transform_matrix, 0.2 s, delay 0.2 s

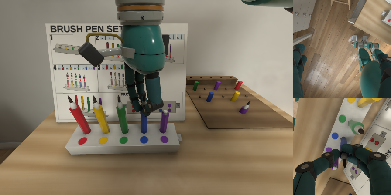R 348 -100 125, -1 -1 -100, 100 8 -1, 6, tips 0 -12 145, 12 7 145, -12 16 146. L 313 358 418, 0 -1 -100, 1 -100 1, 126, tips 0 75 145, 12 -74 147, -12 -74 147. Base. Head -24 37. Camera 188 -35 278, 73 -33 -60, -41 -91 0
right matrix: -0.081 0.997 -0.012 0.348 0.997 0.081 -0.005 -0.100 -0.004 -0.012 -1.000 0.125; gripper: 0.006; thumb: 0.000 -0.012 0.145; index: 0.012 0.007 0.145; middle: -0.012 0.016 0.146
left matrix: 1.000 0.005 0.002 0.313 0.005 -1.000 -0.006 0.358 0.002 0.006 -1.000 0.418; gripper: 0.126; thumb: 0.000 0.075 0.145; index: 0.012 -0.074 0.147; middle: -0.012 -0.074 0.147
base: 0.000 0.000 0.000
head: -0.420 0.640

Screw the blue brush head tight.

right matrix: -0.077 0.997 -0.011 0.349 0.997 0.076 -0.007 -0.101 -0.006 -0.012 -1.000 0.125; gripper: 0.005; thumb: 0.000 -0.013 0.145; index: 0.012 0.008 0.145; middle: -0.012 0.017 0.146
left matrix: 1.000 0.005 0.001 0.313 0.005 -1.000 -0.006 0.358 0.001 0.006 -1.000 0.418
